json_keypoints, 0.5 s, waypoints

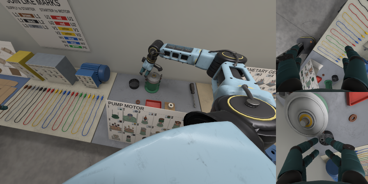R 536 -290 171, 20 13 -97, -55 84 0, 17, tips 19 -17 131, 19 16 131, -19 17 131, -19 -16 131. L 399 383 354, 0 0 -100, 100 0 0, 112, tips 19 66 131, 19 -66 131, -19 -66 131, -19 66 131. Base. Head -26 57. Camera 116 -30 685, 48 -24 -84, -43 -90 0
{"right": {"points": [512.9, -306.0, 287.8, 546.4, -305.4, 171.1, 526.2, -274.7, 171.2], "thumb": [18.5, -16.6, 130.8], "index": [18.6, 16.3, 130.8], "middle": [-18.6, 16.7, 130.7], "ring": [-18.6, -16.0, 130.6]}, "left": {"points": [399.0, 382.9, 473.8, 464.5, 383.0, 353.6, 332.8, 383.0, 354.0], "thumb": [18.6, 66.1, 131.0], "index": [18.6, -66.1, 131.0], "middle": [-18.6, -66.1, 131.0], "ring": [-18.6, 66.1, 131.0]}, "base": [0.0, 0.0, 0.000], "head": [-0.450, 1.000]}

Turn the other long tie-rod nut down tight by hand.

{"right": {"points": [525.9, -312.3, 287.6, 537.3, -280.3, 171.0, 501.2, -287.8, 171.3], "thumb": [18.5, -16.7, 130.8], "index": [18.6, 17.1, 130.8], "middle": [-18.6, 16.4, 130.7], "ring": [-18.6, -15.5, 130.6]}, "left": {"points": [398.7, 382.5, 473.9, 464.3, 382.6, 353.7, 332.6, 382.6, 354.0]}, "base": [-0.1, 0.0, 0.000], "head": [-0.447, 1.000]}
